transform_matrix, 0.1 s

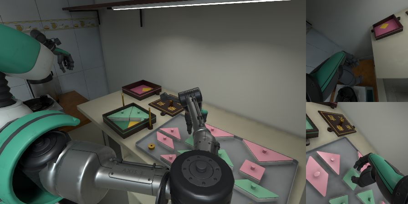R 549 -345 83, 0 0 -100, 100 8 0, 25, tips 15 27 125, 23 67 126, 6 67 125, -10 41 66, -22 39 59. L 533 424 245, 1 -1 -100, -99 -16 -1, 36, tips 15 -22 125, 21 -72 126, 4 -73 125, -12 -73 122, -27 -75 109. Base. Camera -50 -548 529, 75 49 -46, 53 -85 -3
right matrix: -0.076 0.997 -0.002 0.549 0.997 0.076 -0.003 -0.345 -0.003 -0.002 -1.000 0.083; gripper: 0.025; thumb: 0.015 0.027 0.125; index: 0.023 0.067 0.126; middle: 0.006 0.067 0.125; ring: -0.010 0.041 0.066; little: -0.022 0.039 0.059
left matrix: 0.164 -0.986 0.009 0.533 -0.986 -0.164 -0.007 0.424 0.008 -0.008 -1.000 0.245; gripper: 0.036; thumb: 0.015 -0.022 0.125; index: 0.021 -0.072 0.126; middle: 0.004 -0.073 0.125; ring: -0.012 -0.073 0.122; little: -0.027 -0.075 0.109
base: 0.000 0.000 0.000

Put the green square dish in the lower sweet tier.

right matrix: -0.050 0.999 -0.002 0.547 0.999 0.050 -0.003 -0.366 -0.003 -0.002 -1.000 0.072; index: 0.023 0.067 0.125; little: -0.022 0.039 0.060
left matrix: 0.165 -0.986 0.009 0.533 -0.986 -0.165 -0.007 0.425 0.008 -0.007 -1.000 0.244; thumb: 0.015 -0.022 0.124
